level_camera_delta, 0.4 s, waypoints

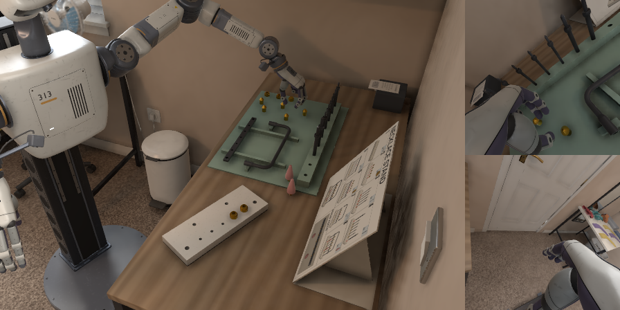R -437 655 547, 0 100 0, 39 0 -92, 96, tips 15 -12 123, 21 106 124, 4 106 125, -13 107 122, -28 104 102. L 216 819 1340, 0 100 -1, -91 0 41, 30, tips 15 -25 124, 24 -69 125, 7 -69 126, -10 -40 66, -22 -39 60. Base. Camera 897, 0 62 78, 100 1 0

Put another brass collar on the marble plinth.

R500500500500500500500 L517511623500497500501t500500500i500501500r500500500l501500499 B500500500
